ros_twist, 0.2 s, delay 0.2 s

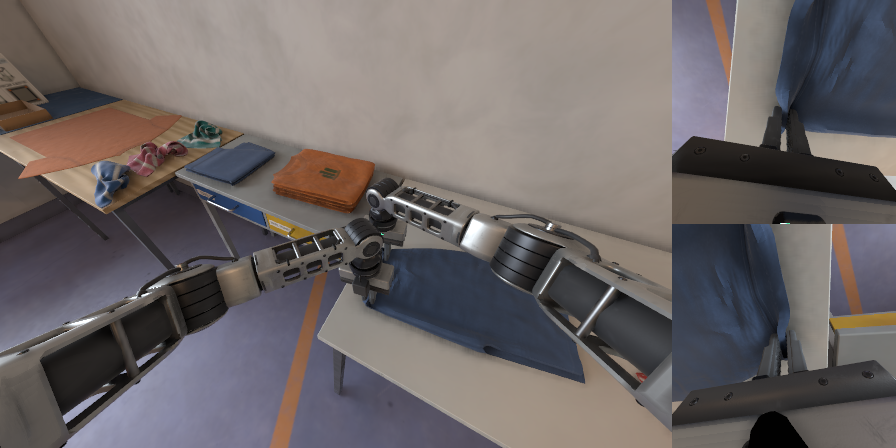R 517 -134 818, -8 -13 -99, 40 91 -16, 10. L 388 -81 817, -7 -15 -99, -40 -90 16, 9. Base. Head 0 46. Camera 119 0 1353, 70 0 -72, 0 -100 0

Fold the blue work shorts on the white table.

right_twist: {linear: {x: -0.002, y: -0.008, z: 0.105}, angular: {x: 0.31, y: -0.16, z: 0.00}}
right_gripper: {position: 0.005}
left_twist: {linear: {x: -0.003, y: -0.010, z: 0.102}, angular: {x: 0.29, y: -0.16, z: -0.02}}
left_gripper: {position: 0.008}
cmd_vel: {linear: {x: 0.000, y: 0.000}, angular: {z: 0.00}}
head: {pan: 0.00, tilt: 0.00}
